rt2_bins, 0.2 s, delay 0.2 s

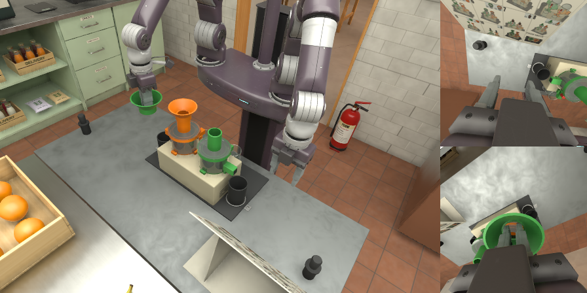R 427 -127 357, 0 -1 -100, -24 -97 1, 14. L 350 373 336, 0 -1 -100, 6 -100 1, 56. Base. Camera 859 564 903, -56 -47 -68, -67 74 4

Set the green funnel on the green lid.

0 111 163 128 128 128 142 203 130 158 102 128 128 128 104 128 128 128
